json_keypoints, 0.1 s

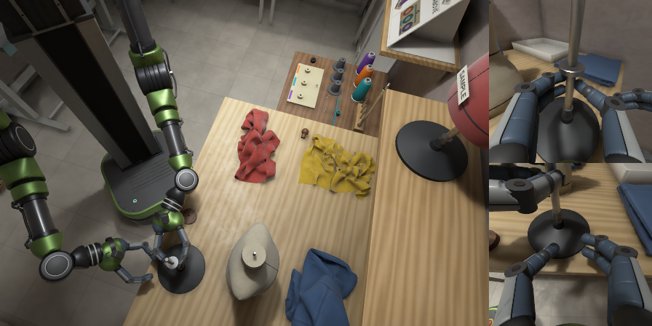R 659 -73 55, 63 57 -53, 71 -70 10, 33, tips 0 -26 145, 12 25 146, -12 24 146. L 695 1 114, 94 -30 -14, -31 -95 -1, 9, tips 0 13 146, 12 -13 147, -12 -13 147. Camera 863 104 926, -37 25 -89, 52 86 3
{"right": {"points": [583.5, -141.0, 118.5, 640.4, -54.4, 52.5, 678.1, -91.3, 58.0], "thumb": [0.0, -25.6, 145.2], "index": [11.5, 24.5, 146.4], "middle": [-11.5, 24.4, 146.4]}, "left": {"points": [581.4, 37.4, 130.5, 690.2, -12.5, 114.0, 699.1, 15.2, 114.3], "thumb": [0.0, 13.0, 145.6], "index": [11.5, -13.0, 146.6], "middle": [-11.5, -13.2, 146.7]}}

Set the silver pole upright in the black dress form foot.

{"right": {"points": [600.9, -123.1, 111.6, 657.7, -36.3, 45.5, 695.7, -73.5, 51.1], "thumb": [0.0, -26.1, 145.2], "index": [11.5, 24.8, 146.3], "middle": [-11.5, 25.0, 146.3]}, "left": {"points": [580.9, 38.0, 129.4, 689.2, -13.6, 112.7, 699.1, 17.6, 113.0], "thumb": [0.0, 15.6, 145.7], "index": [11.5, -15.5, 146.6], "middle": [-11.5, -15.8, 146.7]}}
